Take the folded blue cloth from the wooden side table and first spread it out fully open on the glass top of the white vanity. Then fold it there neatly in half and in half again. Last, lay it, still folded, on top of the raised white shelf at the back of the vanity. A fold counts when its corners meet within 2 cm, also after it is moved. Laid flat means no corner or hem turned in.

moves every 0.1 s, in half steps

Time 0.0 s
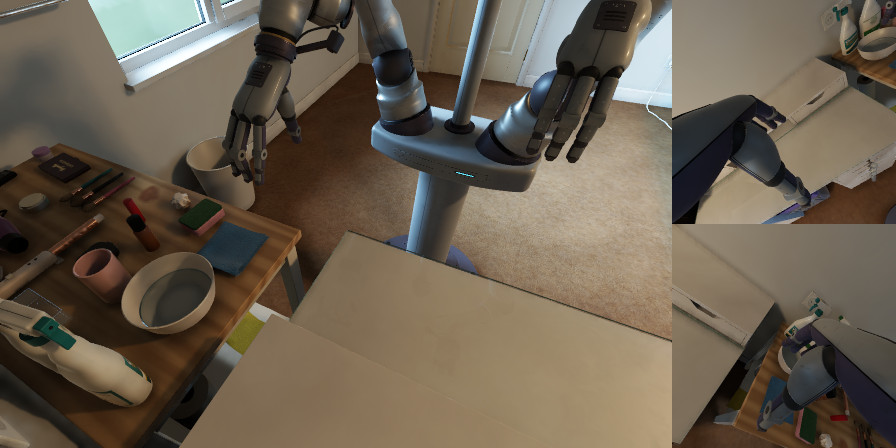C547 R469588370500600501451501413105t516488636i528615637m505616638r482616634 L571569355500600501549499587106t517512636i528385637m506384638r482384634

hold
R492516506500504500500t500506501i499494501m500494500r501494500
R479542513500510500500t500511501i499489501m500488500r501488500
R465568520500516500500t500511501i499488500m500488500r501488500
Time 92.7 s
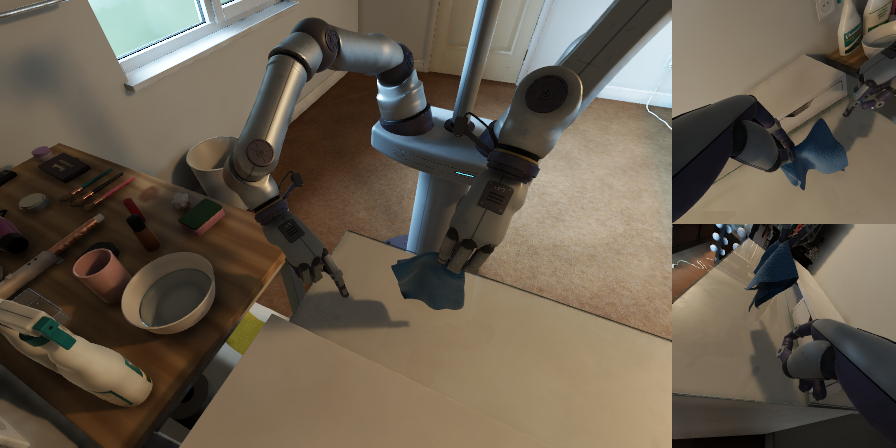C547 R482645345510599490568486428000t536586604i529624633m506528583r489525577 L538612331488599506555502583000t517459637i523443638m505444639r488447634

L480494507494560510500
L482494507494562510500
L482494507490562509500
L484494505488560507500
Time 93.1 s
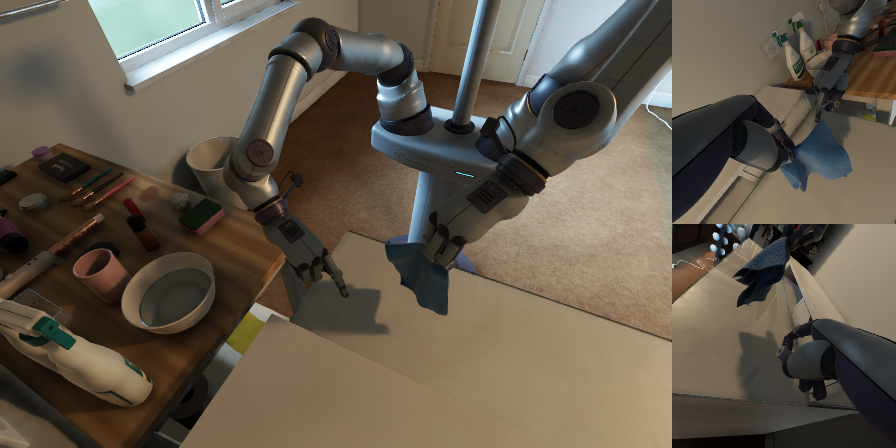C547 R482645345510599490568486428000t536586604i529624633m506528583r489525577 L534611333484598506586511549000t517459637i523443638m505444639r488447634

L486496503488558507500
L490498503490554507500
L488498505488550505500
L490498503488546505500
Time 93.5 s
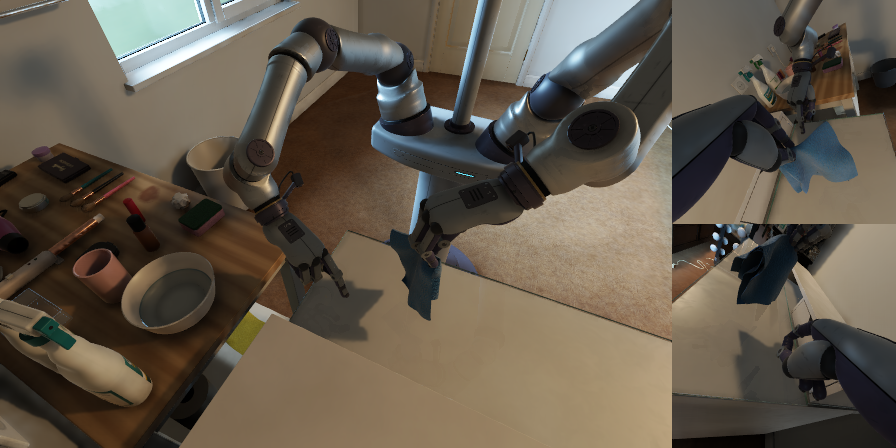C547 R482645345510599490568486428000t536586604i529624633m506528583r489525577 L531610334481598504598519508000t517458637i523443638m506444639r488447634

L492498504490540505500
L496500502494524502500
hold
hold
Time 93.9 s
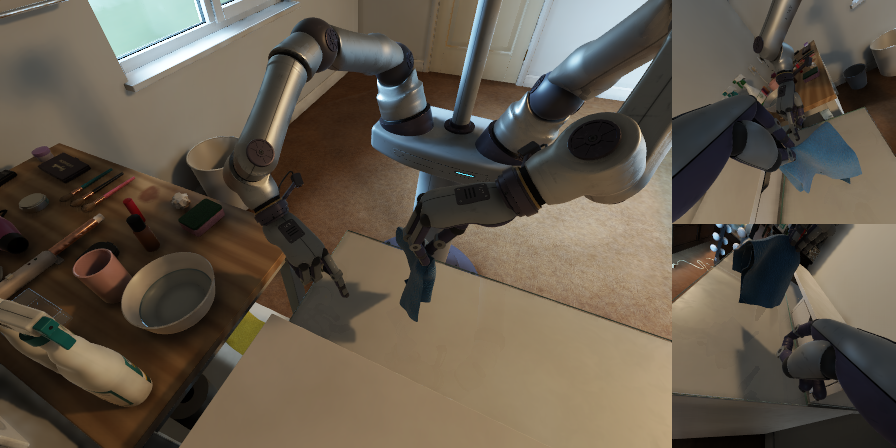C547 R482645345510599490568486428000t536586604i529624633m505528583r489525577 L530610335480598502597520488000t517458637i523443638m505444639r488447634

hold
hold
hold
hold
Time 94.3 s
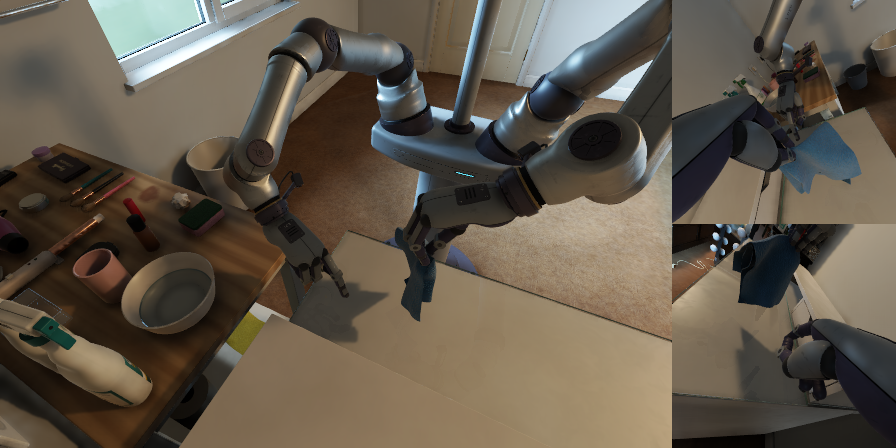C547 R482645345510599490568486428000t536586604i529624633m506528583r489525577 L530610335480598503597521489000t517458637i523443638m506444639r488447634

hold
hold
hold
hold
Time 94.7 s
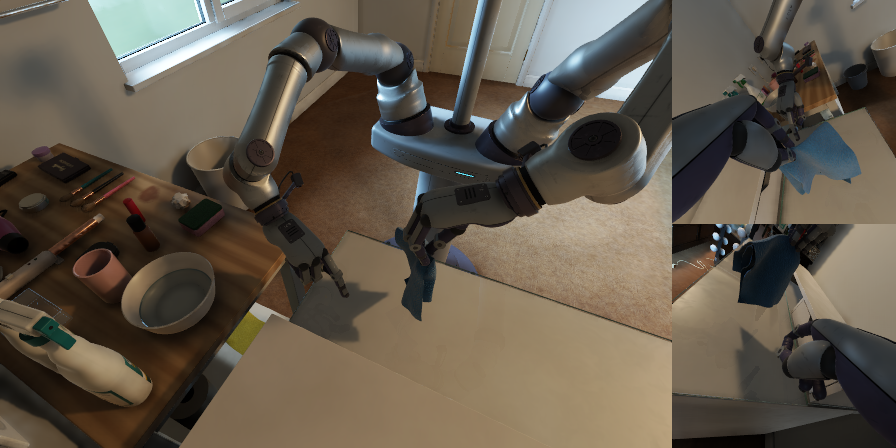C547 R482645345510599490568486428000t536586604i529624633m506528583r489525577 L530610335480598503597521489000t517458637i523443638m506444639r488447634

hold
hold
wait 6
Rt499493509i500499501m500501506r500500501
Rt497471526i500496503m500512526r500505514
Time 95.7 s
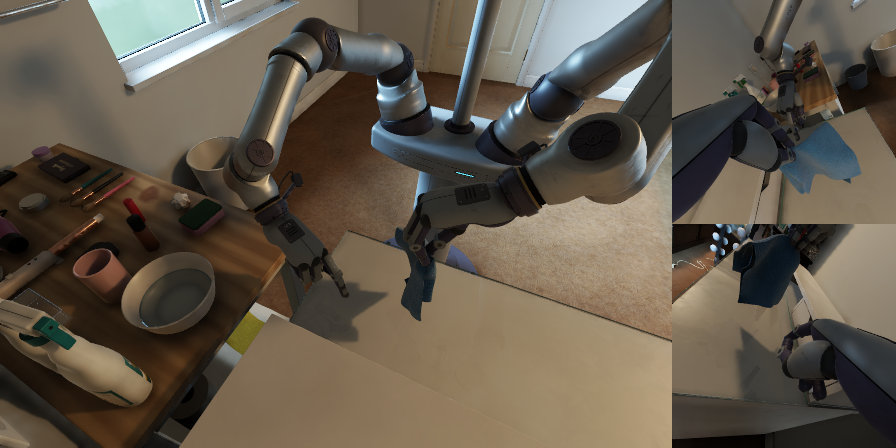C547 R482645345510599490568486428000t536584606i529624633m505528585r489525577 L530610335480598503597521489000t517458637i523443638m505444639r488447634

Rt489431534i499493504m500542546r498530547
Rt485420522i499492503m500572545r495567555
Rt486441507m500570526r493583535
Rt490465497m500544507
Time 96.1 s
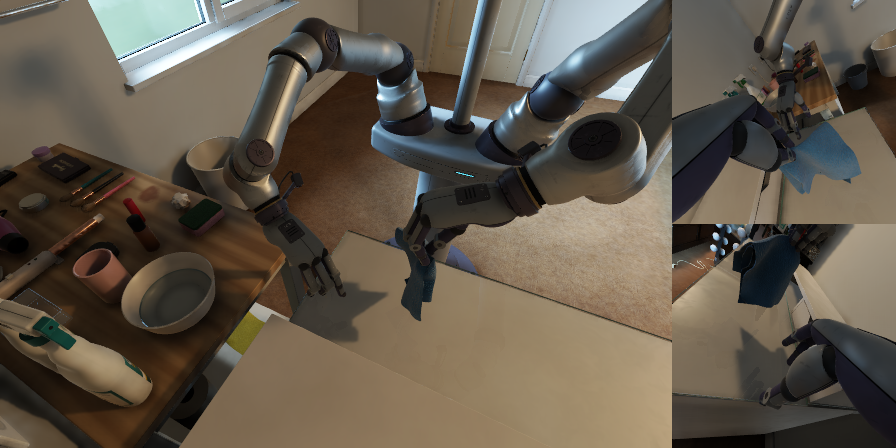C547 R482645345510599490568486428085t522504639i528615637m505596639r485588636 L530610335480598503597520489000t517458637i523443638m506444639r488447634

Rt495483496m500520499
Rr499508498
hold
hold
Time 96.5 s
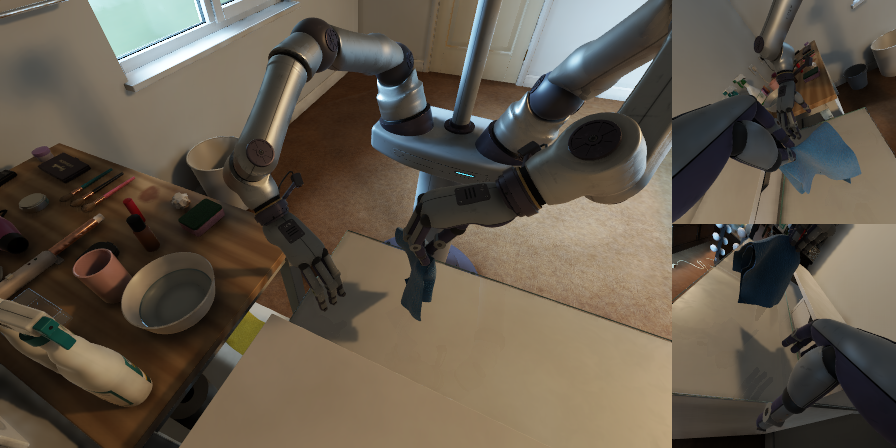C547 R482645345510599490568486428105t517487635i528615637m505616638r482616633 L530610335480598503597520489000t517458637i523443638m506444639r488447634

hold
hold
R505496512500502508500t500510501i499491501m500495500r501494500 L496490498
R513490527501502516500t500516501i499485501m500489500r501488500 L494480496
R518484541501502520500t499515501i499486501m500488500r501487500 L492472494
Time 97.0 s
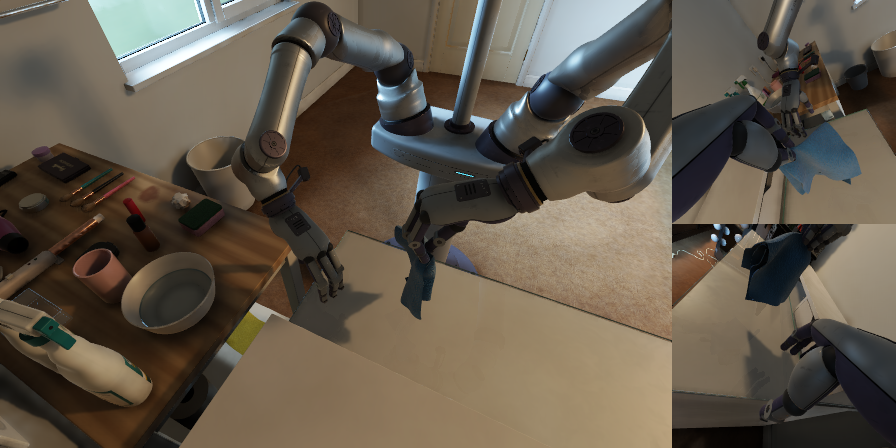C547 R484644349502600490568492427089t517500637i527603638m506608638r483607634 L529607334480598503597520489000t517458637i523443638m506444639r488447634

R519484551499502524500t499513500i499488500m500488500r501487500 L491468490
R523482557497500526500t500513500i499488500m500488500r501487500 L490464492
R529480560495496528500t500513500i499489500m500488500r501487500 L490462492
R537476558490494530500t500512500i499488500m500488500r501488500 L488462491
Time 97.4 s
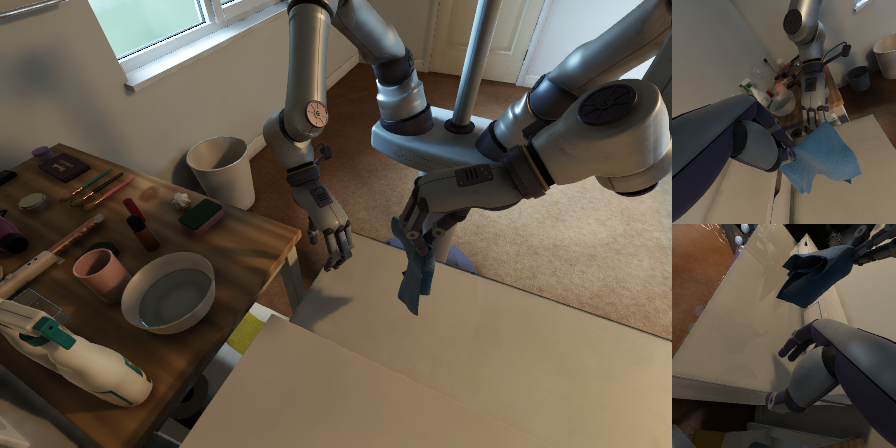C547 R488639361482597486569502428058t516516637i526588638m505592638r485590634 L527599332480598503597520489000t517458637i523443638m506444639r488447634

R543474552488490531500t500510500i499488500m500488500r501488500 L487464489500500502500
R550472547484488531500t500509500i499488500m500488500r501488500 L482466491
R554470539480484531500t500508500i499494500m500488500r500495500 L480468493
R557470531476482531500t500502500i500496500m500495500r500495500 L476472495
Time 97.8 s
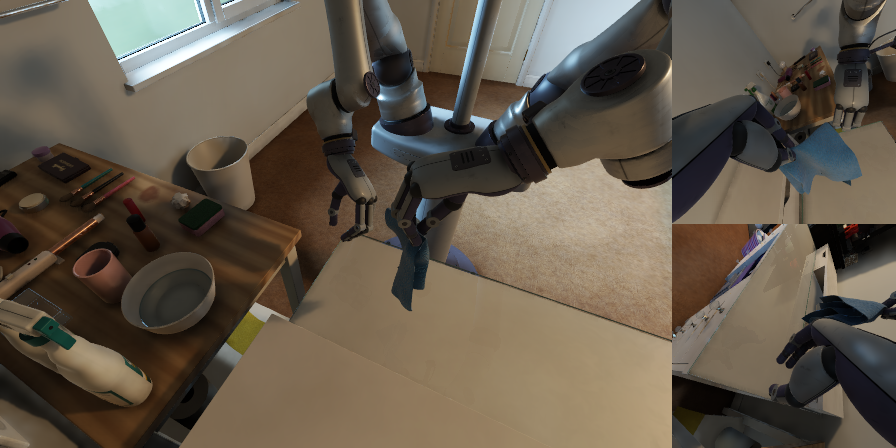C547 R498632370462587470575510434033t516527637i525576638m505577638r486578634 L523591330479598503597521489000t517458637i523443638m506444639r488447634

R557472521475482529500t500503500m500496500 L476476495
R557474515473480527500t500503499i500497499m500499499 L472478497
R558474505471480523500t500501500i500500499m500499500 L470482498
R555478491469482518500i500501500 L470486500
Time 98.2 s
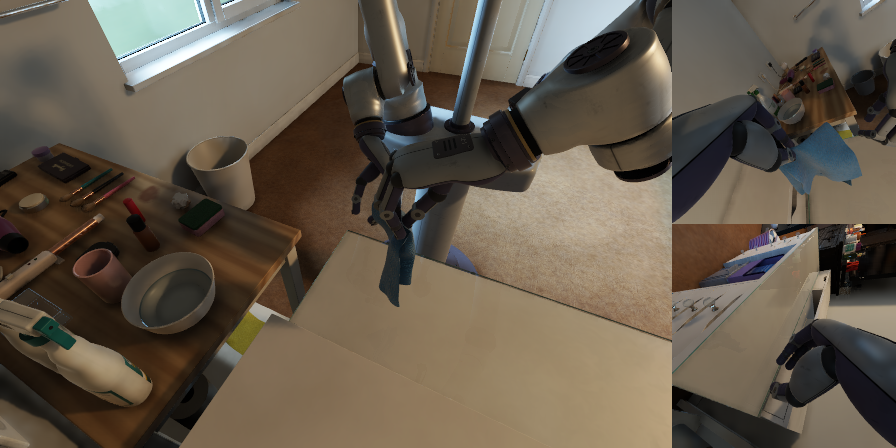C547 R511625371453570446582511443030t516528637i525574637m505575638r486576634 L517587330479598503597521489000t517458637i523443638m505444639r488447634

R549486476469484516500t500499500 L472488501
R538494466471486513500 L472490501
R530498459471490511500 L474490501
R526502457472492509500 L476492501
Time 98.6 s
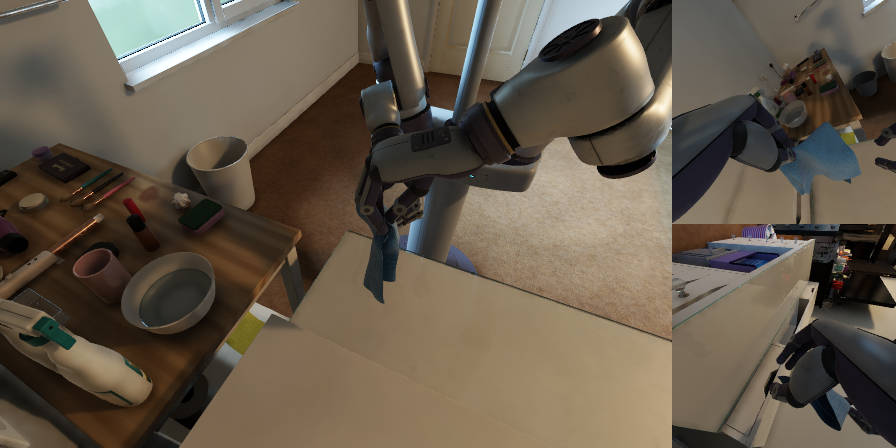C547 R519623362453552428586507449031t516528637i525575638m506575638r486576634 L511585330479598503597521489000t517458637i523443638m506444639r488447634

R524502459474492505500 L482494501
R520502467476494503500 L490496501
R515502475480496503500
R509500486488498501500
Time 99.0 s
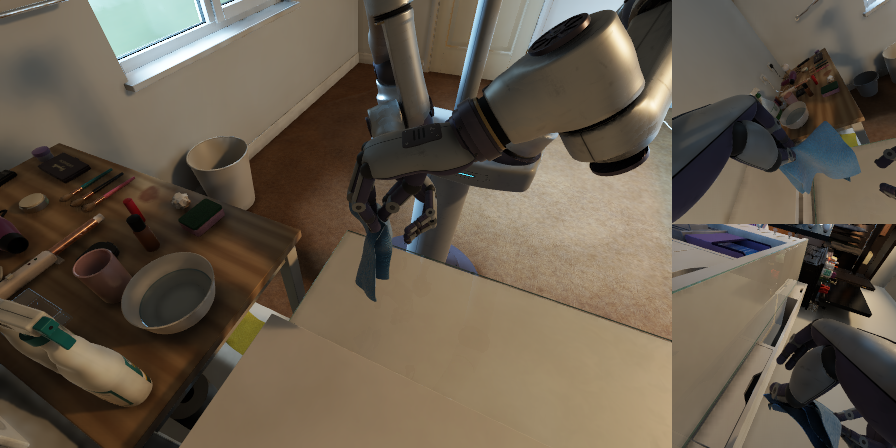C547 R523623355455538419588501452031t516528637i525575638m506575638r486576634 L509584330479598502597521489000t517458637i523443638m505444639r488447634

hold
hold
hold
hold
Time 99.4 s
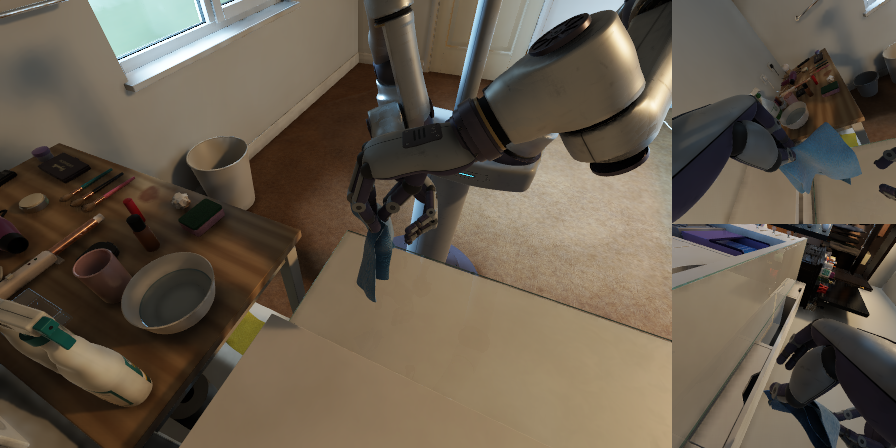C547 R523623355455538419588500452031t516528637i525575638m505575638r486576634 L509584330479598502597521489000t517458637i523443638m505444639r488447634

hold
hold
hold
hold
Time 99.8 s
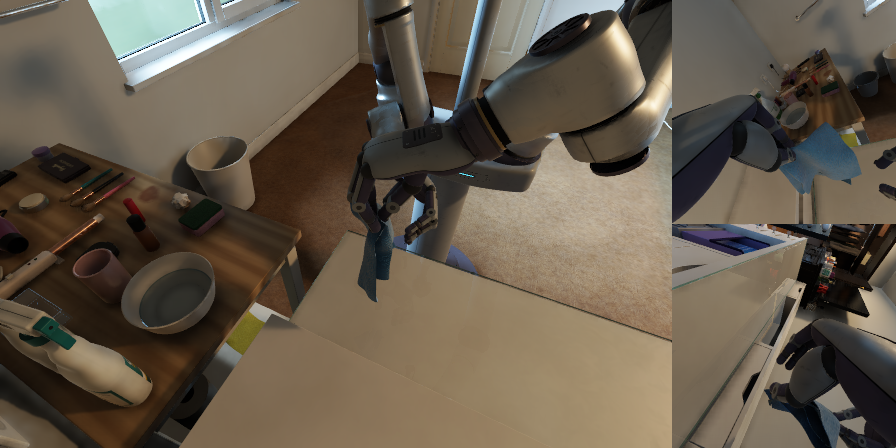C547 R523623355455538419588500452031t516528637i525575638m506575638r486576634 L509584330479598502597521489000t517458637i523443638m506444639r488447634

hold
hold
hold
hold
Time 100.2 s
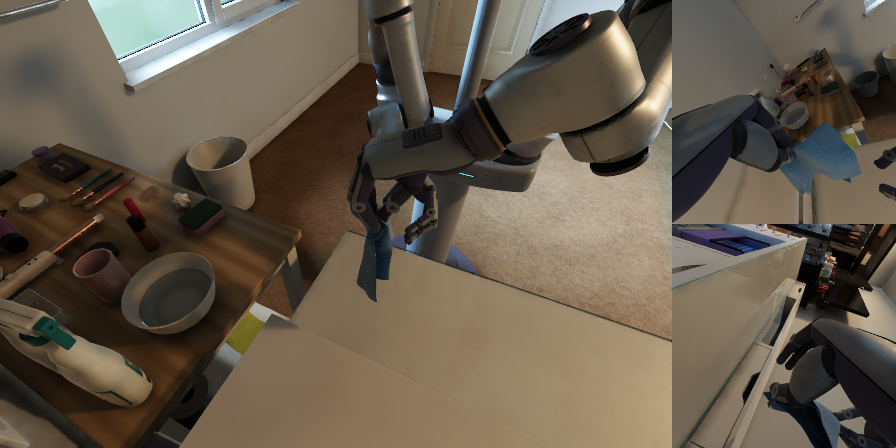C547 R523623355455538419588500452031t516528637i525575638m505575638r486576634 L509584330479598502597521489000t517458637i523443638m505444639r488447634

hold
hold
hold
hold
R487506483
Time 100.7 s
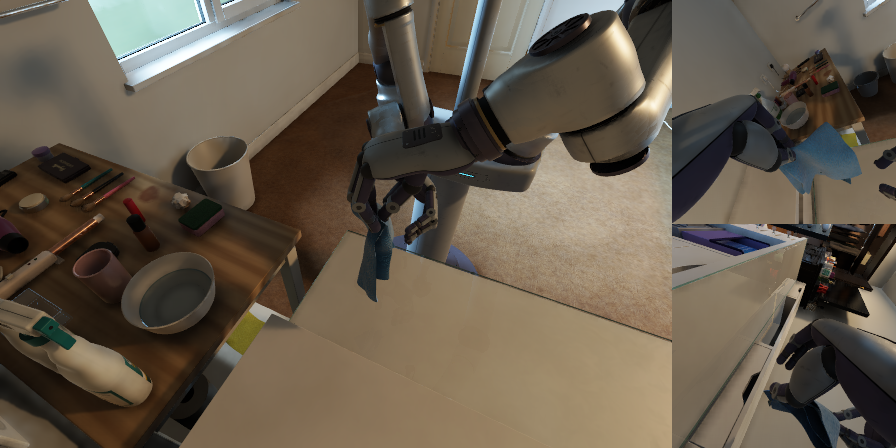C547 R523623355455538419588500452031t516528637i525575638m505575638r486576634 L509584330479598502597521489000t517458637i523443638m506444639r488447634

R474512469
R468516464
R472512469 L500500500
R481508481
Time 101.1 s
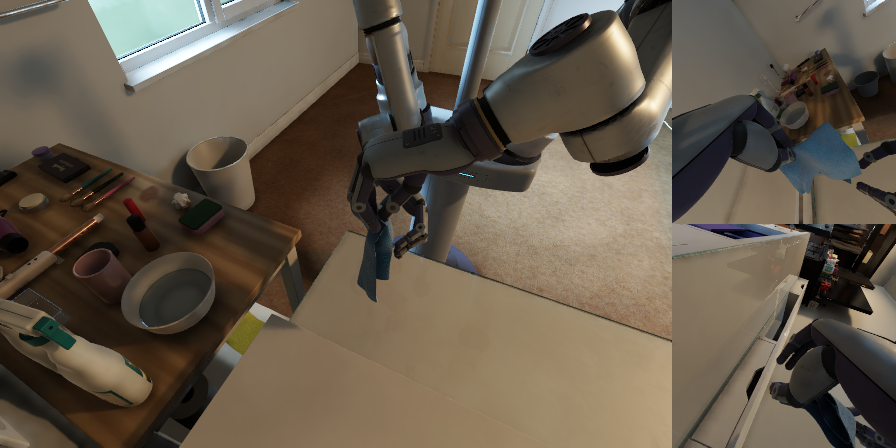C547 R517626348455538419588500452031t516528637i525575638m505575638r486576634 L509584330479598502597521489000t517458637i523443638m505444639r488447634

R494502494
hold
hold
hold
R493502488
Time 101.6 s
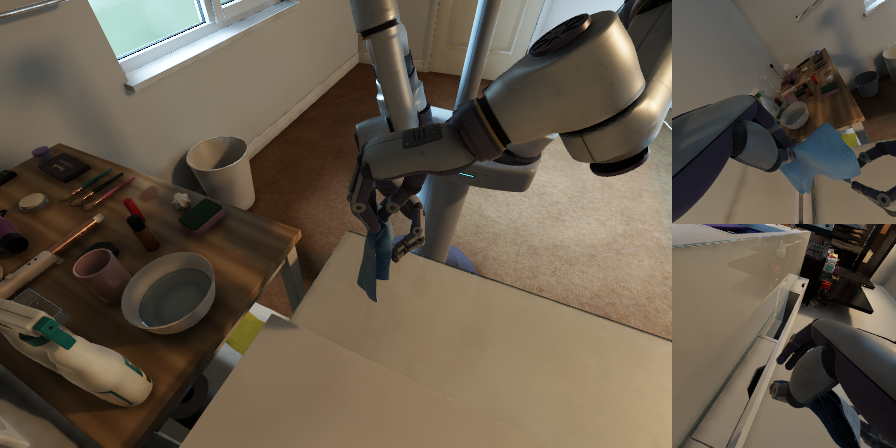C547 R516626347455538419588500452031t516528637i525575638m505575638r486576634 L509584330479598502597521489000t517458637i523443638m505444639r488447634

R487504475
R483506471
R485504473
R491502484
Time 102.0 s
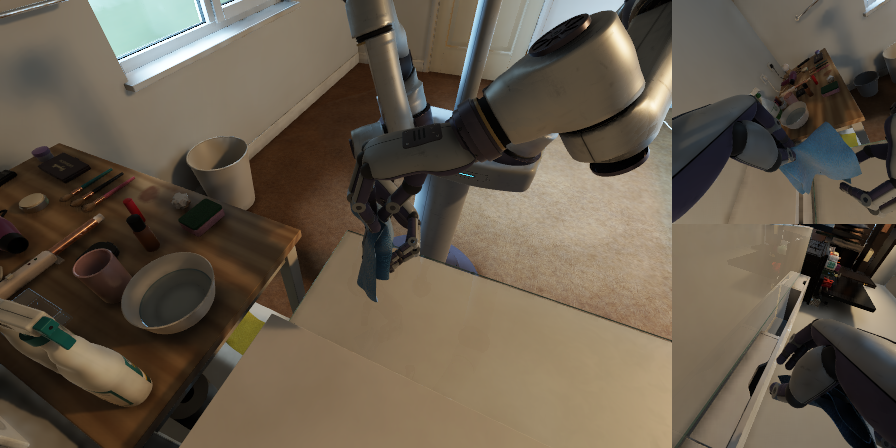C547 R513627342455538419588500452031t516528637i525575638m505575638r486576634 L509584330479598502597521489000t517458637i523443638m505444639r488447634

hold
hold
Rt500502500i500497500m500497500r500498500
Rt500504500i500495500m500495500r500495500
Ri500495500m500495500
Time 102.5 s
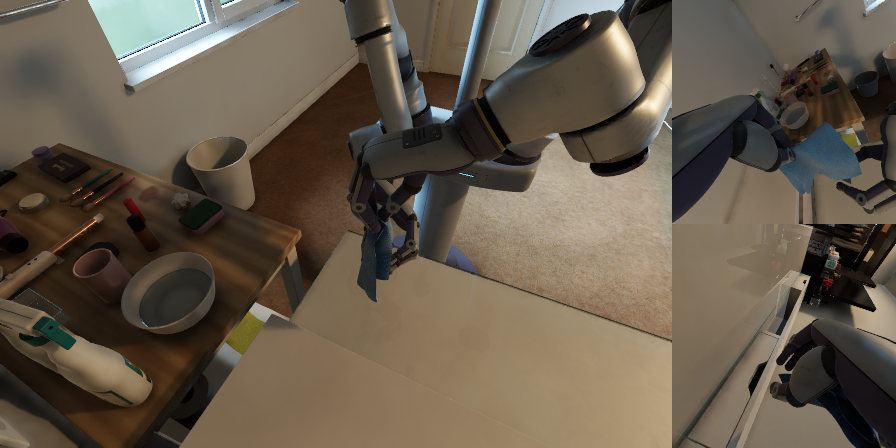C547 R513627341455538419588500452026t516530637i524572638m506572638r486573634 L509584330479598502597521489000t517458637i523443638m505444639r488447634

Rt500504500i500495500m500495500r500495500
Rt500503500i500495500m500495500r500495500
Rt500503500i500495500m500495500r500495500
Rt500503500i500495500m500495500r500495500
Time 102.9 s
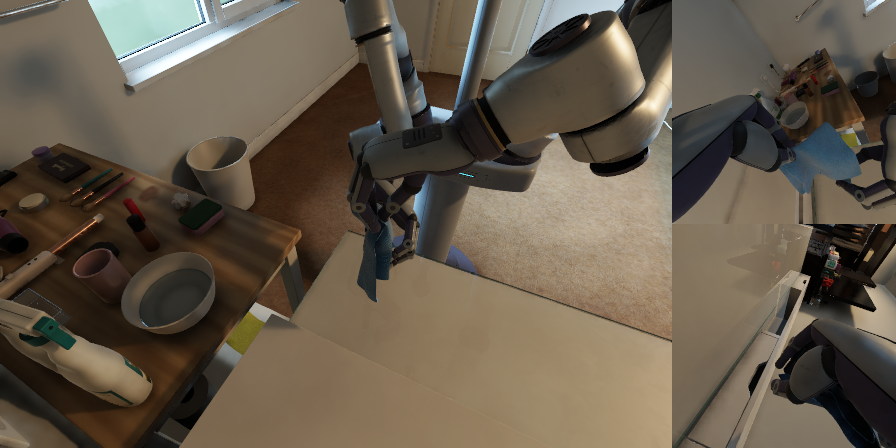C547 R513627341455538419588500452015t517534637i524566638m506566638r487567634 L509584330479598502597521489000t517458637i523443638m506444639r488447634

Rt500504500i500495500m500495500r500495500
Rt500504500i500495500m500495500r500495500
Rt500504500i500495500m500495500r500495500
Rt500504500i500495500m500495500r500495500
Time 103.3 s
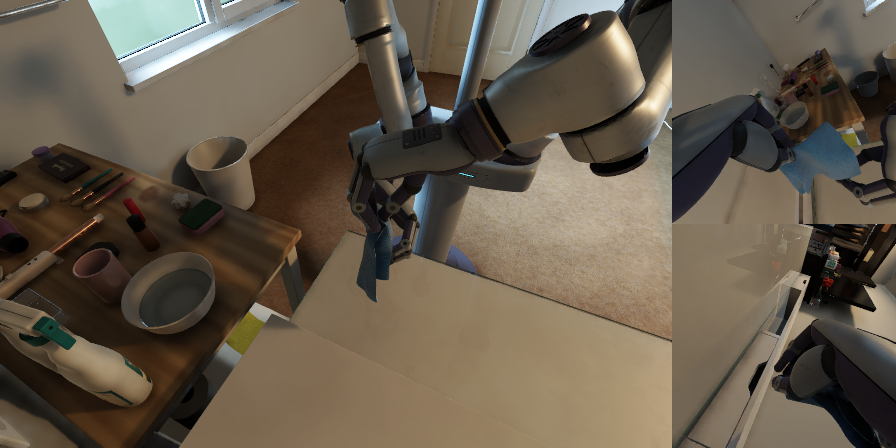C547 R513627341455538419588500452005t517538637i523560638m505560638r487560634 L509584330479598502597521489000t517458637i523443638m506444639r488447634

Rt500504500i500495500m500495500r500495500
Rt500504500i500495499m500495500r500495500
Rt500505500i500495499m500495500r500495500
hold
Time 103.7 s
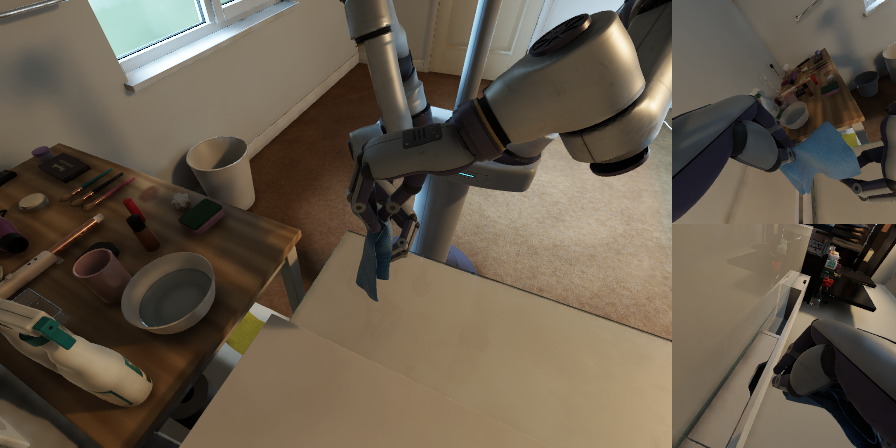C547 R513627341455538419588500452000t516539638i523556638m505555639r488554634 L509584330479598502597521489000t517458637i523443638m506444639r488447634

Rt501514496i499491497m500495498
Rt503526490i499484493m500492495
Rt505535485i498480491m500489494
Rt504531486
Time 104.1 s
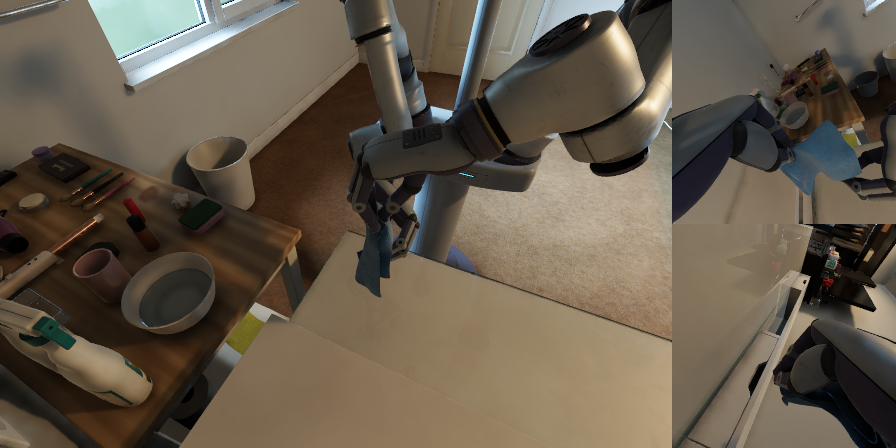C547 R513627341455538419588500452000t516544637i522552637m506554639r488552634 L509584330479598502597521489000t517458637i523443638m505444639r488447634

hold
Rm500489494
hold
Rt505530486
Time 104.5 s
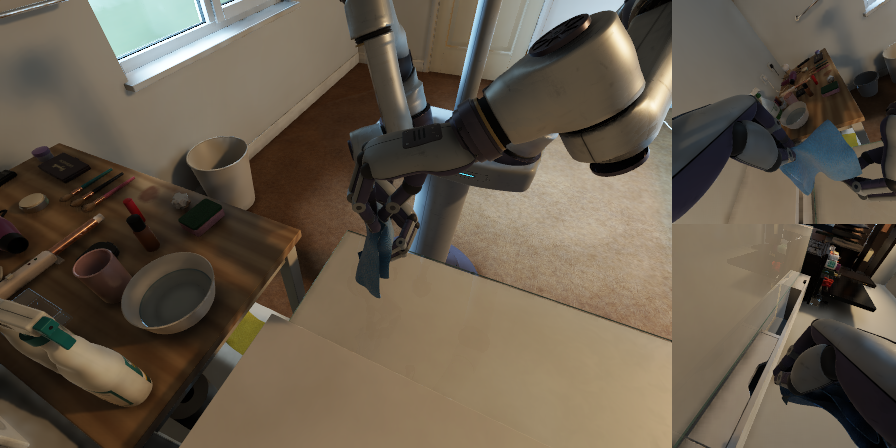C547 R513627341455538419588500452000t515544637i522552637m505553639r488552634 L509584330479598502597521489000t517458637i523443638m505444639r488447634

hold
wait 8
R514496499
R530492498
R536490498
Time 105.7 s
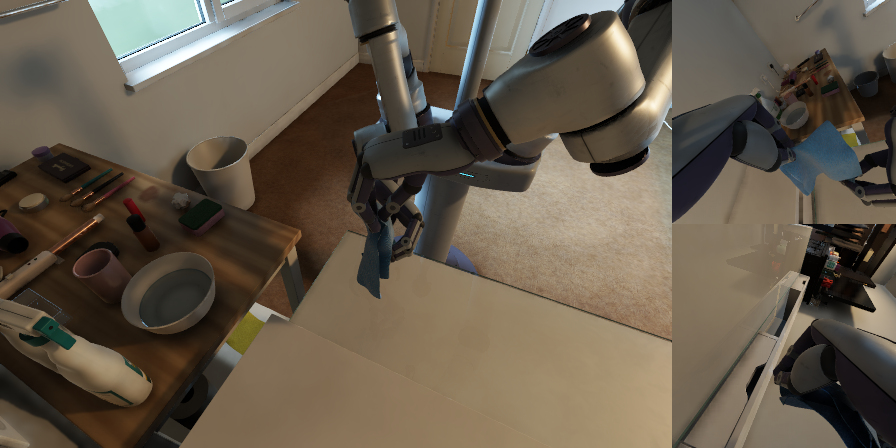C547 R516626341455538419588500452000t515544637i522552637m505553639r488552634 L509584330479598502597521489000t517458637i523443638m506444639r488447634

R536488498
R536488498
R532490500
R520494499
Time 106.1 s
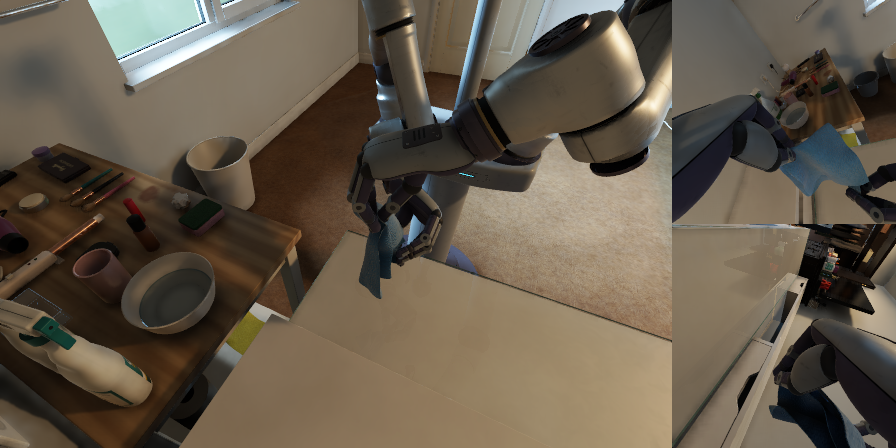C547 R524624341455538419588500452000t515544637i522552637m506553639r488552634 L509584330479598503597521489000t517458637i523443638m505444639r488447634

hold
R500500500
hold
hold
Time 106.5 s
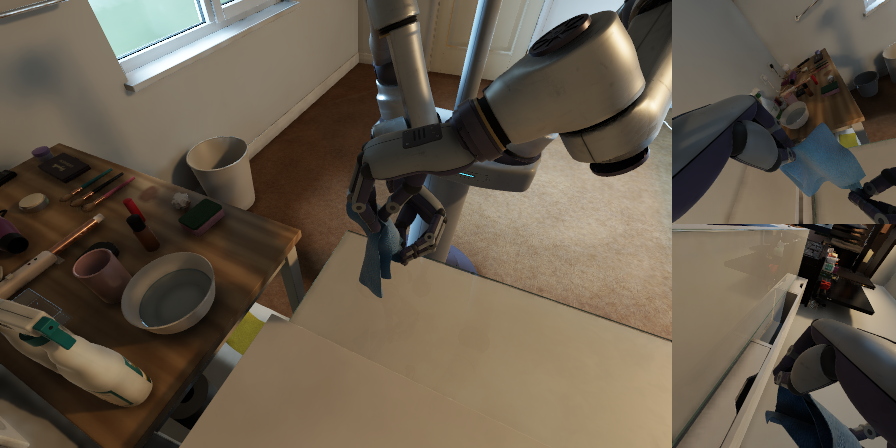C547 R525624341455538419588500452000t515544637i522552637m505553639r488552634 L509584330479598503597521489000t517458637i523443638m506444639r488447634

hold
hold
hold
hold
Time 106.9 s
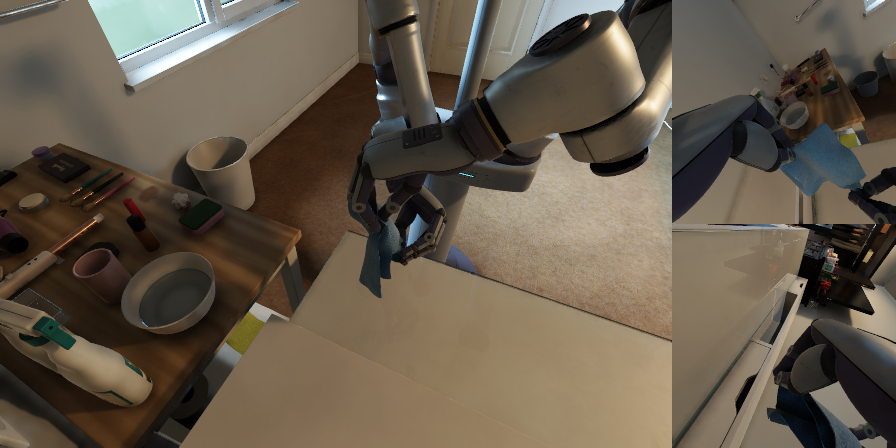C547 R525624341455538419588500452000t515544637i522552637m506553639r488552634 L509584330479598502597521489000t517458637i523443638m505444639r488447634

hold
hold
hold
hold
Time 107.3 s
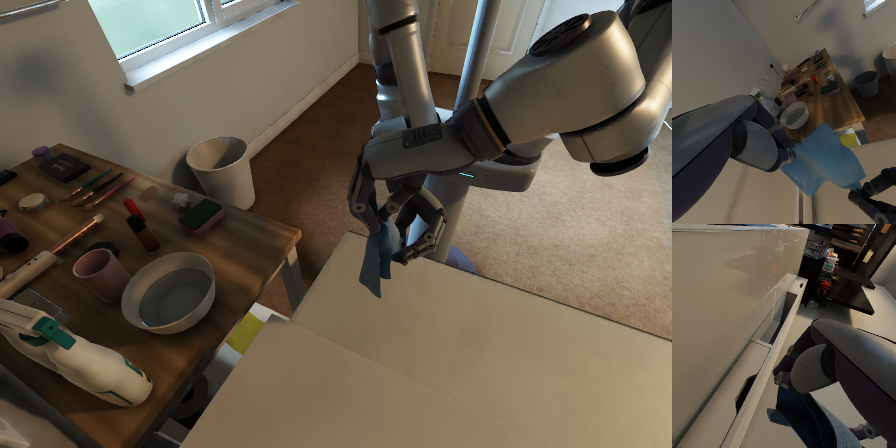C547 R525624341455538419588500452000t515544637i522552637m505553639r488552634 L509584330479598502597521489000t517458637i523443638m506444639r488447634

hold
hold
hold
hold
R497478512
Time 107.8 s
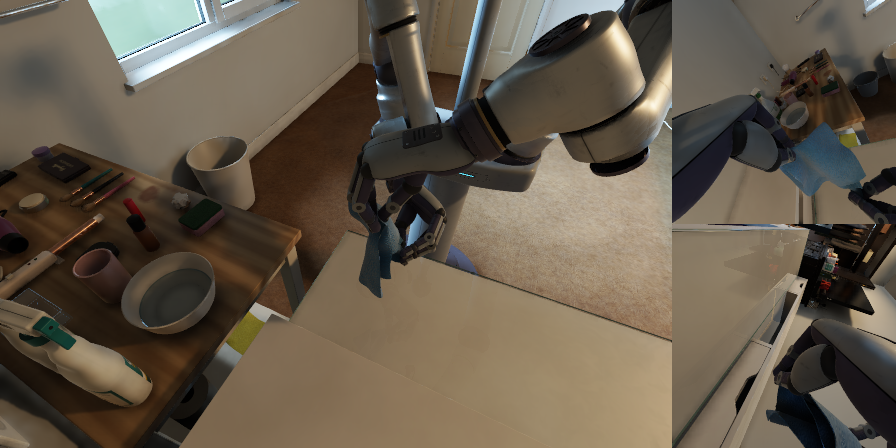C547 R525624341455538419588500452000t515544637i522552637m505553639r488552634 L509584330479598502597521489000t517458637i523443638m506444639r488447634

R497456524
R494434536
R492428542
R488420543
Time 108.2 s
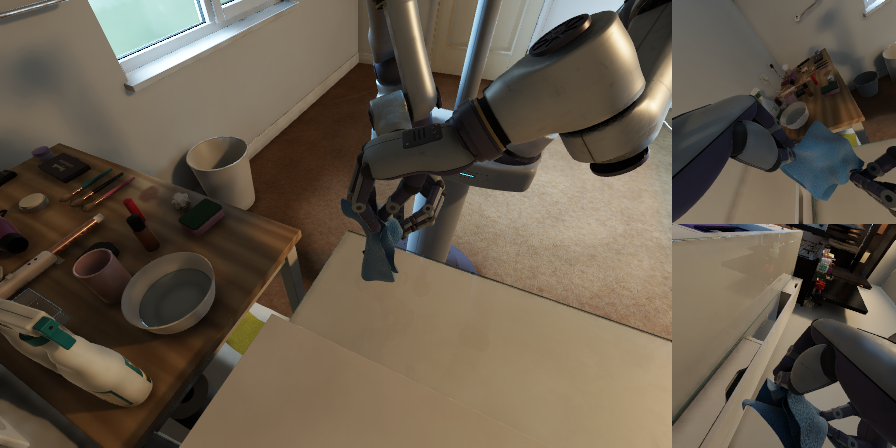C547 R523611348455538419588500452000t515544637i522552637m506553639r488552634 L509584330479598503597521488000t517458637i523443638m506444639r488447634

R482420541
R474422537
R468428534
R469440528
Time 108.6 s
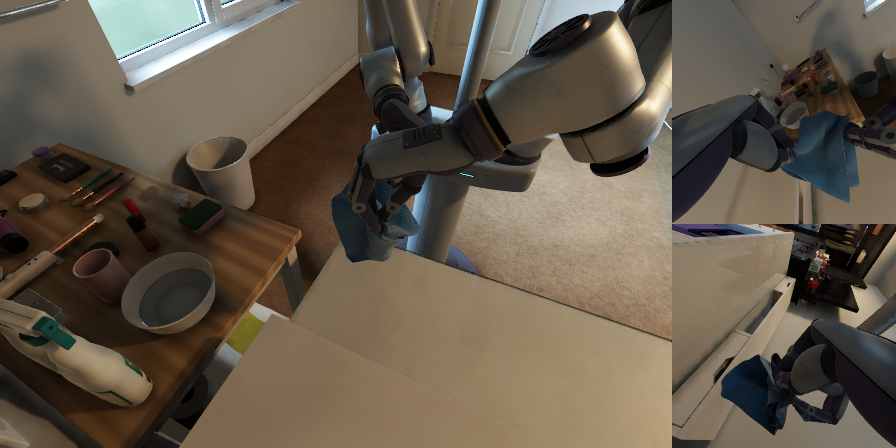C547 R518594356455538419588500452000t515544637i522552637m505553639r488552634 L509584330479598503597521489000t517458637i523443638m506444639r488447634

R477456519
R488476509
hold
hold
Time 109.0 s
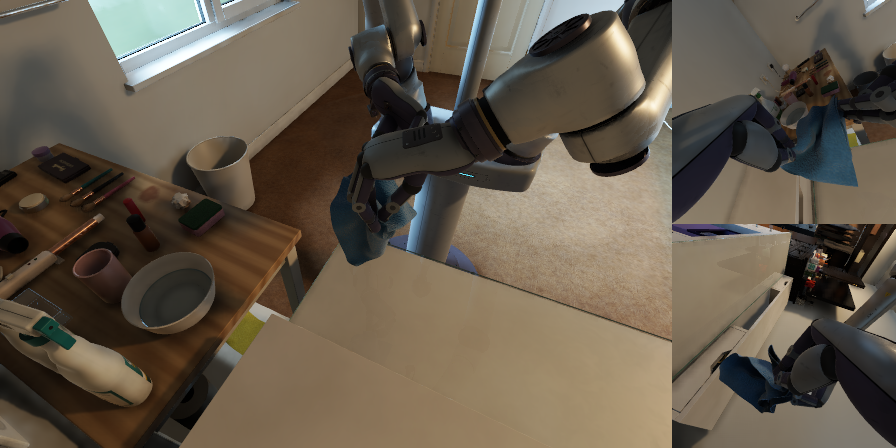C547 R515588359455538419588501452000t515544637i522552637m505553639r488552634 L509584330479598503597521489000t517458637i523443638m505444639r488447634

hold
hold
hold
hold
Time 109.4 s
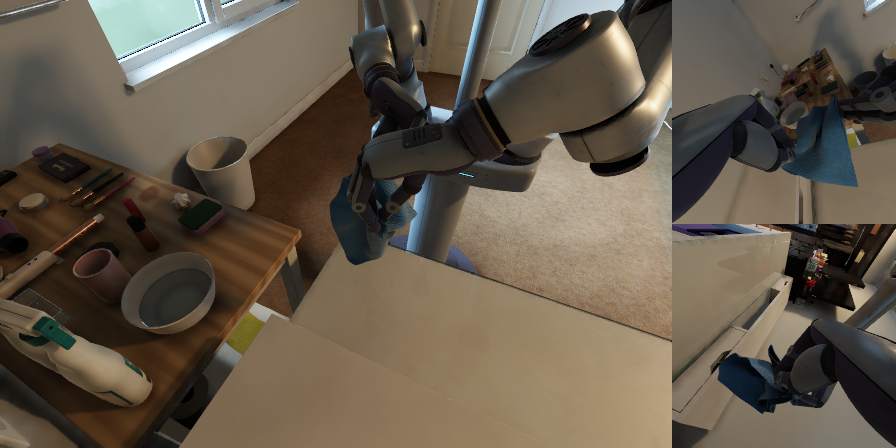C547 R515588359455538419588500452000t515544637i522552637m506553639r488552634 L509584330479598503597521489000t518458637i523443638m506444639r488447634

hold
hold
hold
hold
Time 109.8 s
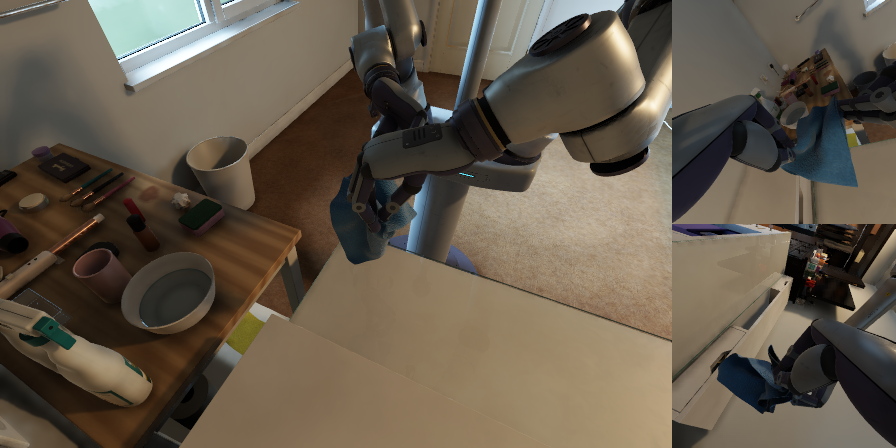C547 R515588359455538419588500452000t515544637i522552637m506553639r488552634 L509584330479598503597521489000t518458637i523443638m506444639r488447634

hold
hold
hold
hold
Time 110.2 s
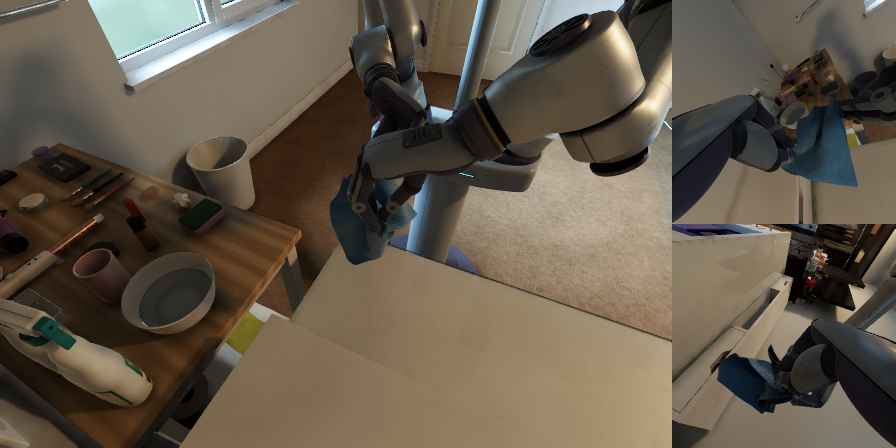C547 R515588359455538419588500452000t515544637i522552637m505553639r488552634 L509584330479598503597521489000t517458637i523443638m506444639r488447634

hold
hold
hold
hold
